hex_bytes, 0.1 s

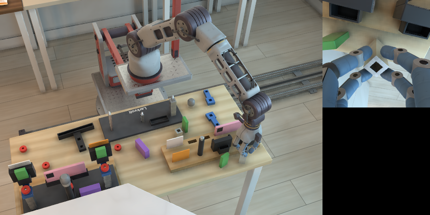R 330 1226 894, 0 100 0, 84 0 55, 10, tips 19 -13 147, 18 14 146, -18 13 147, -18 -13 147. Base. Camera 1311, 0 74 67, 100 0 0

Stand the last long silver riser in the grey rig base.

800800800800800800FBE8008188008007EE8008007EA800800816800800800800
